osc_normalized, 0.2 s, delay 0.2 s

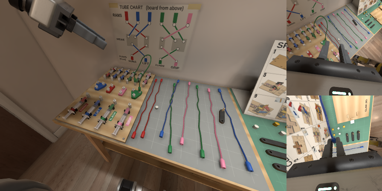R 438 -519 252, 0 -4 -100, -100 10 0, 12. L 395 200 293, 43 -60 -67, -82 -57 -1, 30. Base. Head 13 43. Camera 121 18 378, 71 16 -68, 22 -98 0

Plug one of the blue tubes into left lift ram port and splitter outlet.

[-0.003, -0.042, 0.324, -0.306, 0.035, 0.006, 1.00, 0.000, 0.000, 0.000, 0.000, 0.000, 0.000, 0.46, 0.000, 0.000, 0.000, 0.000, 0.000]
